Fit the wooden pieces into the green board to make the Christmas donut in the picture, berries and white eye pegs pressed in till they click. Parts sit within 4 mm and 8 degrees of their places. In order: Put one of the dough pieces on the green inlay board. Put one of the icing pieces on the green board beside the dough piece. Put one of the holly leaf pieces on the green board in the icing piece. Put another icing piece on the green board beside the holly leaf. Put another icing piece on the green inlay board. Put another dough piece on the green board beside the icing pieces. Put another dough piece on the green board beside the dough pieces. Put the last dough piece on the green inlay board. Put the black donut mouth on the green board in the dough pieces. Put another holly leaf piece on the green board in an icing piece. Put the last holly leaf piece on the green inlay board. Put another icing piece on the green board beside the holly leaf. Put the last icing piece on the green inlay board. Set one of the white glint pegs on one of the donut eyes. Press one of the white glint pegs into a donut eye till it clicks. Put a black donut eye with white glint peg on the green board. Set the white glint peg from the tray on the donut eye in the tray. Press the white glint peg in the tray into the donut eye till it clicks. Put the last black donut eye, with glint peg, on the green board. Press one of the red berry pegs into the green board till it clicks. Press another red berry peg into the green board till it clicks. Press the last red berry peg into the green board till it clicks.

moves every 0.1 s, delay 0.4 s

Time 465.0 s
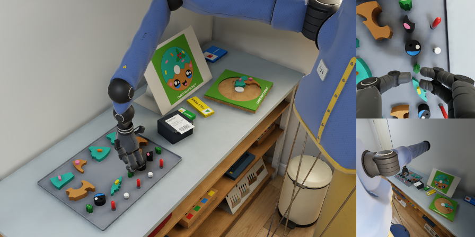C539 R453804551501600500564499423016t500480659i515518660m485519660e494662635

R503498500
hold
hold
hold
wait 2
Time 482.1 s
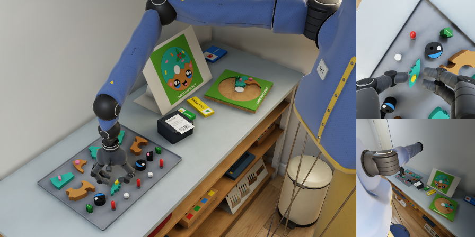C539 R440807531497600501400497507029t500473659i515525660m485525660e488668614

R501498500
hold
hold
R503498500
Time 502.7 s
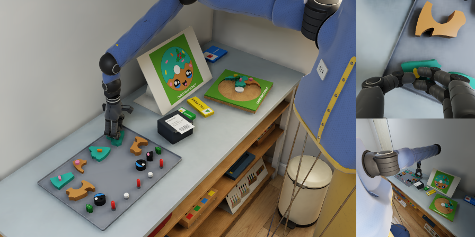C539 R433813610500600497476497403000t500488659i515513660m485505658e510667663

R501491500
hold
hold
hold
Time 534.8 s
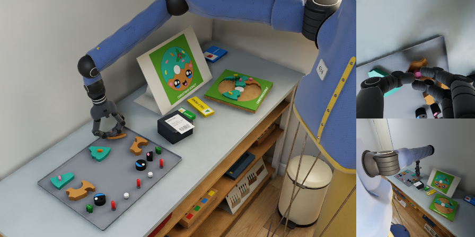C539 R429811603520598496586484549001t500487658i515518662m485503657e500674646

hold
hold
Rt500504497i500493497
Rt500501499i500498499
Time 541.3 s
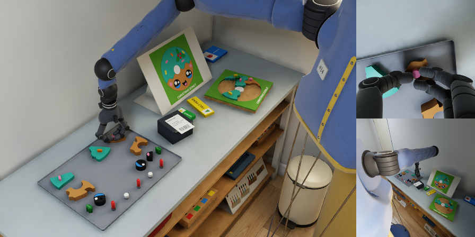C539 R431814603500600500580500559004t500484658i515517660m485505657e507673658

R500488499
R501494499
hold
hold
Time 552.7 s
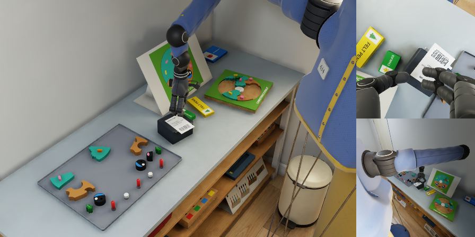C539 R500793623500600497460497408026t500475659i515523660m485523660e554660703

R469500478500533501500
R471500479500533501500
R473502479500533501500
R474502481500533501500
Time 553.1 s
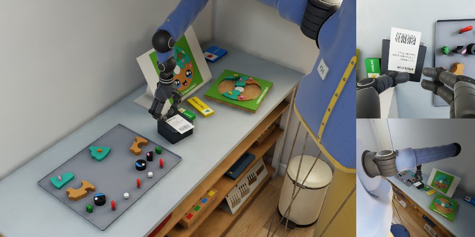C539 R484792613499600498423498437026t500475659i515523660m485523660e540659693

R477503483500532501500
R478505484500531501500
R477509483500525501500e477504476
R476513482500517501500
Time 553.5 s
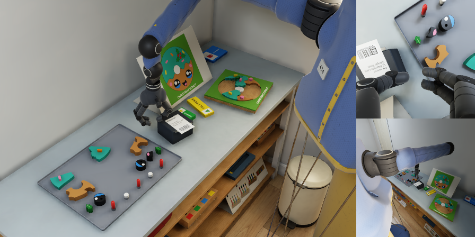C539 R472794605497600499402497480026t500475659i515523660m485523660e529661684

R477518483500508501500
R483522486
R491519492
R497514497
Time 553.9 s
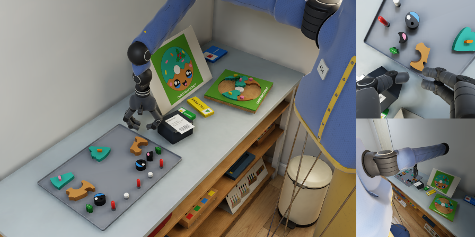C539 R461797598497600500402497520026t500475659i515523660m485523660e519663674

R501507499
hold
hold
hold
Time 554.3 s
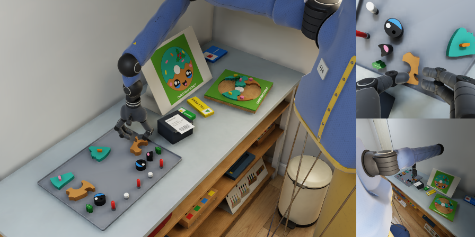C539 R454806593497600501403497524026t500475659i515523660m485523660e514668668

hold
hold
R502498500
hold
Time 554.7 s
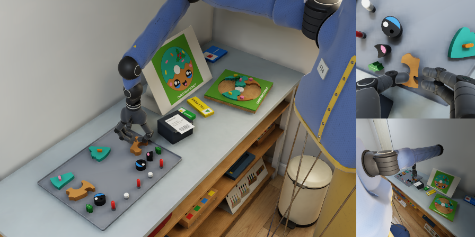C539 R454807593496600500403496524026t500475659i515523660m485523660e514669668

hold
hold
hold
hold
hold
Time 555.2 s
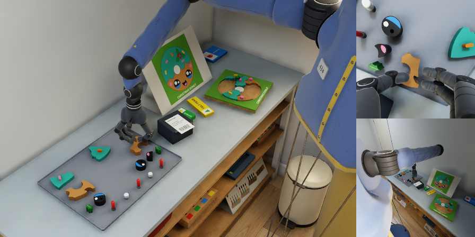C539 R455807593496600500403496524026t500475659i515523660m485523660e515668668

R502503499
R502508498
R502510498
R502509498e497504496
R502508498
R501506498
hold
R502500500
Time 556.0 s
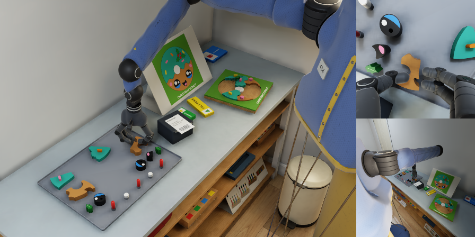C539 R455811593496600501403496524026t500475659i515523660m485523660e514670667

hold
Rt500507500i500495500m500495500
hold
Ri500495500m500495500
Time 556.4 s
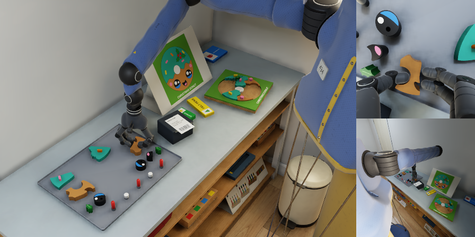C539 R455814593496600500403496524026t500475659i515523660m485523660e513671667

Rt500500499i500495500m500495500
Ri500499500m500499500
R501499499t500502497i500497498m500498498
Rt500507496i500496497m500496497
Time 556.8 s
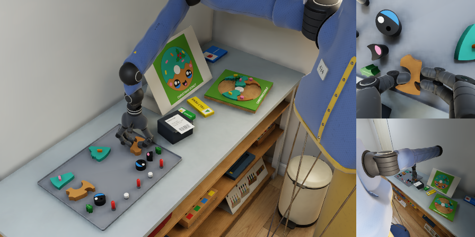C539 R455814593496600500403496524016t500481659i515519660m485520660e513671667

Rt500509496i500494497m500495497
R501496499i500494497
R501493499t500509496i500493497m500493498
R501488499t500508496m500494498
R501483500t500506497i500495498m500495498
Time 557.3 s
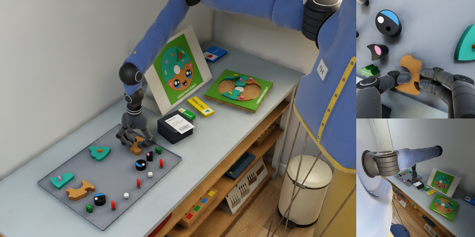C539 R455814593496600500403496524016t500480658i515518660m485518659e513671667

R501480500
R501481499
R501486499
hold
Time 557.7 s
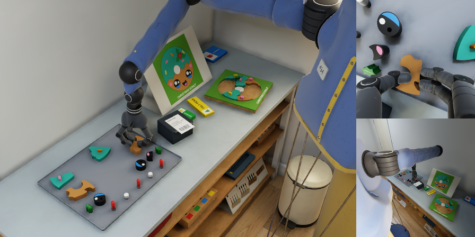C539 R455811593496600500403496524016t500480659i515518660m485518660e514670668

hold
hold
hold
R502490500e499495499
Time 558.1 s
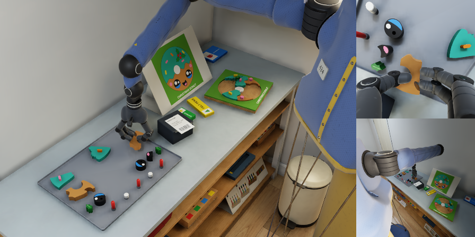C539 R455805593496600500403496524016t500480659i515518660m485518660e515668669

R504481501
R509471505t500507496i500494497
R515469510500498500500t500506497
R520473513500489500500t500507496
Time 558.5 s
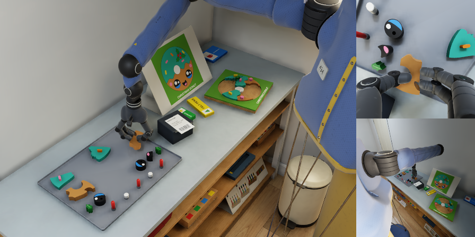C539 R455805593496600500403496524016t500480659i515518660m485518660e515667669

R522480515501479500500t500508496m500494497e517489519
R524487516501472499500i500493497m500493497e518490520
R525490517500468499500t500509495e522494523
R529493520500466499500t500510495i500492497m500492497e527496526
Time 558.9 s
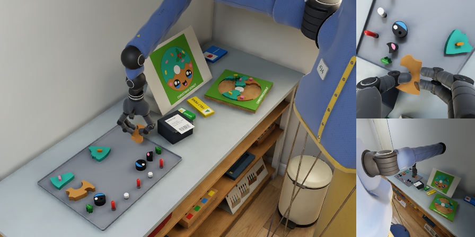C539 R459794596495600500402496521016t500480659i515518660m485518660e521662676

R532495523500466500500e530499527
R535497524500466500500e533501527
R536498525500466500500e534501526
R537499525500466500500e535502525
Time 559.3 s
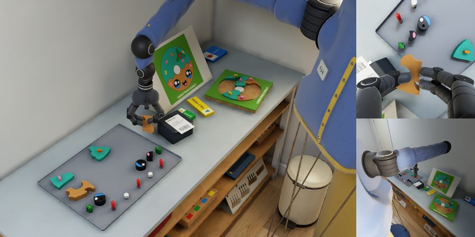C539 R469789603496600499402496480016t500480659i515518660m485518660e531658686

R536498524501467499500
R536498525501466499500
R535498525500466500500
R536499525500466500500
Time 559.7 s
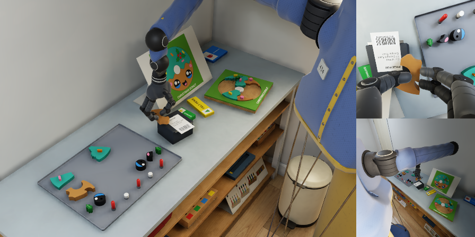C539 R483788613496600497424495435015t500480659i515518661m485518660e545658697

R537499525500466500500
R536498525500466500500
R535498525501467500500
R535499524501467500500
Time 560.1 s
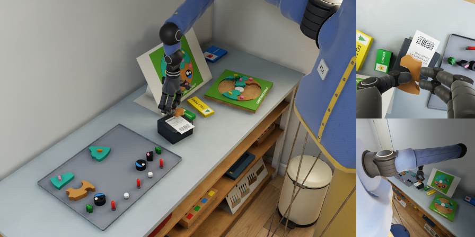C539 R498788624498600496464495407015t500480659i515518661m485518660e562660707

R536499524500466499500
R536499525500466499500
R536499525501466500500e548507511
R536498524501467500500e549509510
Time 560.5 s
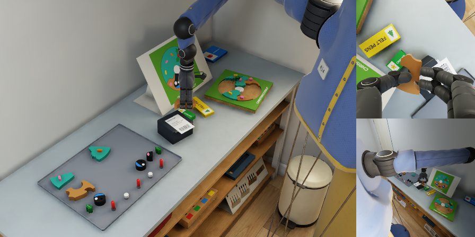C539 R513788635500600496512496401015t500480659i515518661m485518660e581663714

R536498524500466500500
R536499524500466500500
R536499525501467500500
R536499524501467500500e550504502
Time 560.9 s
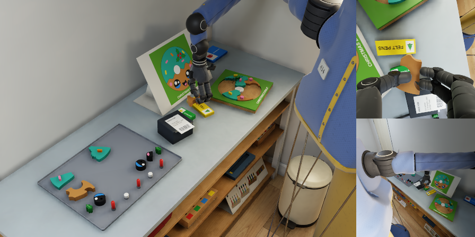C539 R528788646502600497558496419015t500480659i515518661m485518660e601665719

R535499524500466500500e551504500
R536499524500466500500e552503498
R537498525501466500500e552501496
R536498524501467500500e552499495
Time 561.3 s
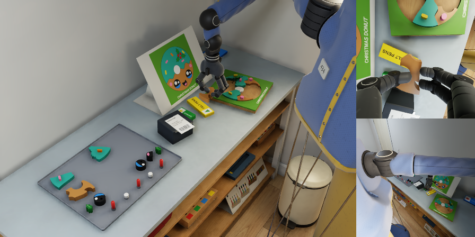C539 R543788656503600498590496456015t500480659i515518661m485518660e622667721

R535498524500467500500e552496493
R535499524500466500500e552495491
R535499525500466500500e552494489
R534500523500466500500e548493488
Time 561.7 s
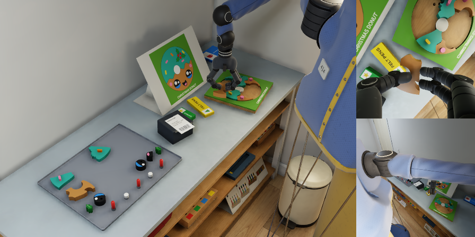C539 R558788667504600500600496504015t500480659i515518661m485518660e644668719

R532502522501466500500e545493488
R529504520501466500500e539494488
R526507518500467500500
R524512516500472500500e520481493
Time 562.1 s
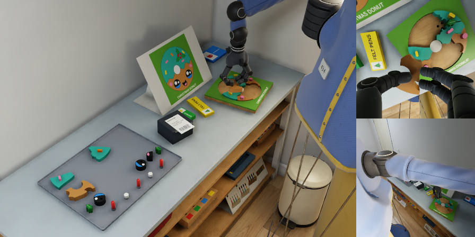C539 R573788678503600501586497550015t500480659i515518661m485518660e665665715

R521516515500478500500e512480495
R517521512501487500500
R513526509
R508523505
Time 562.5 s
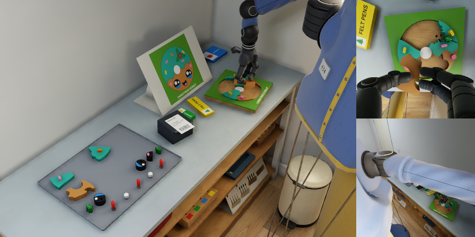C539 R585791686502600502553497585015t500480659i515518661m485518660e678660710

R503517501
R500508499e501510500
Re504509499
hold
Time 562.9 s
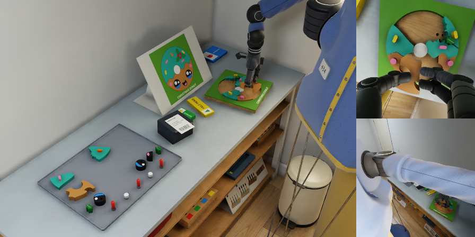C539 R592801691502600503538496592015t500480659i515518661m485518660e680659709

hold
R500499499500500500500
R499499499
R498499499
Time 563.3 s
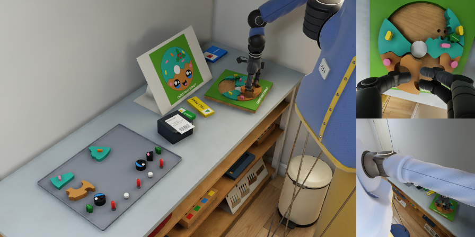C539 R592805692502600503539496592015t500480659i515518661m485518660e681661709

R497499498
hold
hold
R500499499
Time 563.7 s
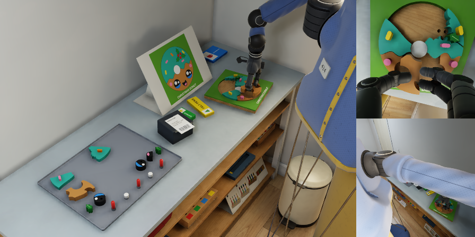C539 R592805692502600503539497592015t500480659i515518661m485518660e680661709

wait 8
R499501499499500500500
R499503499499501500500
hold
hold
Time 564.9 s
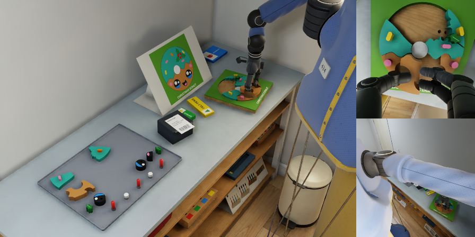C539 R592805691502600503539497592015t500480659i515518661m485518660e680661709

hold
hold
hold
hold
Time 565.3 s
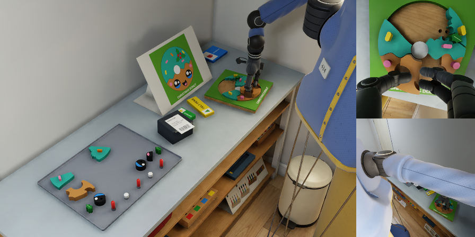C539 R592806691502600502540497592015t500480659i515518661m485518660e680662709

hold
R500500499
R500502498499500500500
R500503498
R499504499
R499505499
R500505499
hold
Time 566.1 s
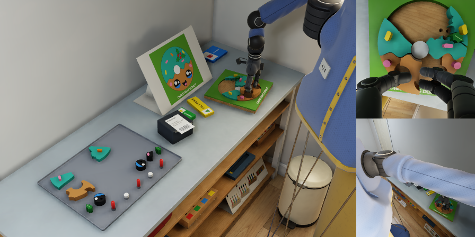C539 R592807691502600501540498592015t500480659i515518661m485518660e680662709

R500500499
hold
hold
R499501499
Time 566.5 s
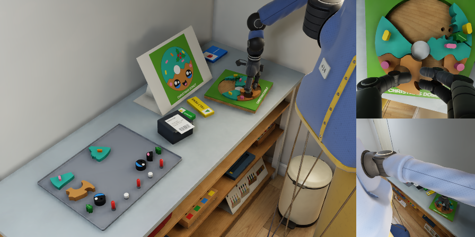C539 R592809691502600501540498592015t500480659i515518661m485518660e679663710

R499503498
hold
hold
Rt500507497i500494497m500494497
Rt500502499i500498499m500498499
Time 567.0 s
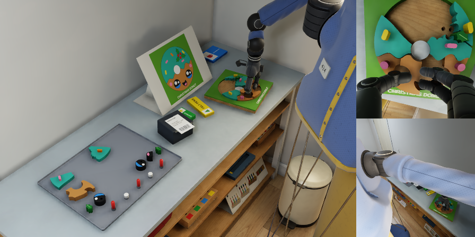C539 R592810691502600501540498592015t500480659i515518661m485518661e678663710

Rt500499500i500501500m500501500
Rt500497500i500502500m500502500
Rt500496500i500504500m500504500
Ri500503500m500503500
Rt500499500
hold
R500498499
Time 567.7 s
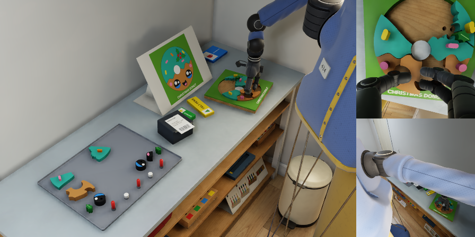C539 R592811691502600501540498592019t500478659i515520661m485520661e678663710

R500494499t500501499i500500499e503502499
R499488499m500499499e505499499
R497480497e504494500
R494474493
R484472485
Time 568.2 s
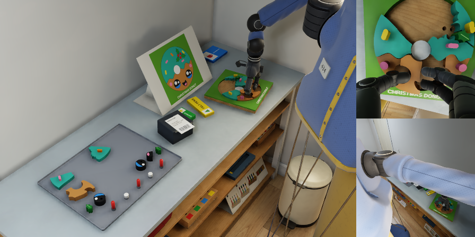C539 R592810691502600501540498592022t500477659i515521661m485522661e679663710

R473471476t500495500i500504500m500505500e476498511
R461477466500498500500t500489500i500510500m500511500e459503516
R453482459500496500500e442508518
R449489456500496499500e427507521
